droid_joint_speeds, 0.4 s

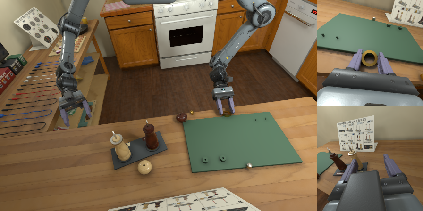R joints 15 42 -41 87 -9 15 38, 580 -171 186, 70 69 -18, 70 -71 0, 78. L joints -18 49 -65 90 72 -19 -125, 278 412 24, 86 31 -41, 34 -94 0, 46. Torso joints 700. Base. Camera 898 328 686, -64 -28 -71, -29 95 -11

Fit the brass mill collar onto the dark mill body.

[0.00, 0.00, 0.00, 0.00, 0.00, 0.00, 0.00, 0.17, -0.17, 0.14, 0.14, 0.38, 0.01, -0.02, -0.21, 0.62, -0.001, 0.000, 0.000, 0.000]
